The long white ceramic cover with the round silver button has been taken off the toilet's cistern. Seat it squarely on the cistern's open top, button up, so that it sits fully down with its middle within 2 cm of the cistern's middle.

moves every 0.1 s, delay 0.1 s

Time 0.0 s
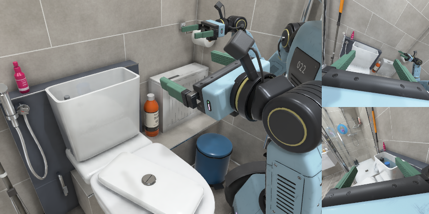C531 R529557490406506467467502594110e626614510 L516543358448508585582478552110e563611305

hold
R499502497
R497505492501499499500
R494509486502497498500
R491512479503496497500
R487517472503496496500
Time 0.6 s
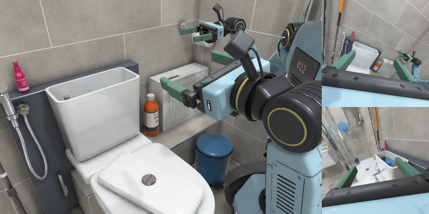C531 R527560485407509464464500593110e625614510 L516543358448508585582478552110e563611305

R484522464504495495500
R483525460505494494500
R483527458505493493500
R482527457505493493500
R482527457505493493500
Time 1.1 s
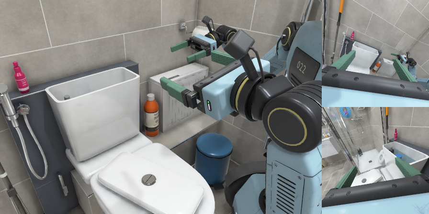C531 R518573464413522456454497589110e616613511 L516543358448508585582478552110e563611305

R482527457505492494500
R482527457505492494500
R482528456506493493500
R482528456506493493500
R482527457505493493500
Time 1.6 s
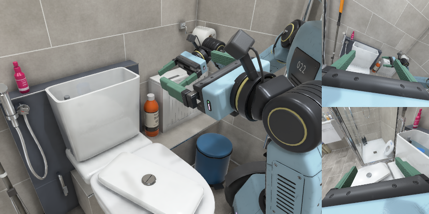C531 R508589440423538448442494581110e599615503 L516543358448508585582478552110e563611305

R483527457505493494500
R483529457505493494500
R483530458505493493500
R483531460505493493500
R484532462505493494500
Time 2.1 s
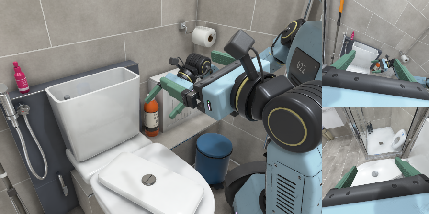C531 R498605417436552443431494572110e583617489 L516543358448508585582478552110e563611305

R485536463505493494500
R486538465505493494500
R487540467505494494500e486500471
R488541469505494494500e488499471
R489543470504494494500
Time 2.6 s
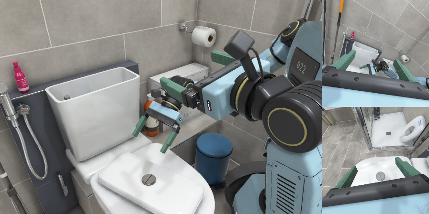C531 R490625397450564442422496563110e573616474 L516543358448508585582478552110e563611305

R488542471504494494500
R490540473504494495500
R491534477503495496500
R494526483502497496500
R495518488502498497500
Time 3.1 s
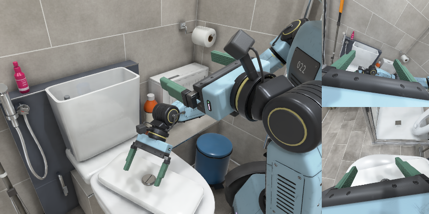C531 R484646383463573442416499554110e566613459 L516543358448508585582478552110e563611305

R497511493
hold
hold
R500501499
R497505496
